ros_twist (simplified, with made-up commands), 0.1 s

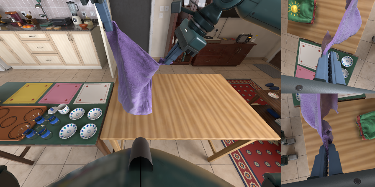R 472 -102 1243, 17 47 -87, 98 2 20, 4. L 476 96 1352, 29 -9 -95, -96 -1 -29, 3. Base. Head 0 45. Camera 111 0 1428, 71 0 -71, 0 -100 0

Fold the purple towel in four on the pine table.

right_twist: {linear: {x: 0.018, y: 0.050, z: -0.077}, angular: {x: 0.53, y: 0.08, z: 0.10}}
right_gripper: {position: 0.000}
left_twist: {linear: {x: 0.027, y: -0.038, z: 0.034}, angular: {x: 0.00, y: 0.00, z: 0.00}}
left_gripper: {position: 0.000}
cmd_vel: {linear: {x: 0.000, y: 0.000}, angular: {z: 0.00}}
head: {pan: 0.00, tilt: 0.00}
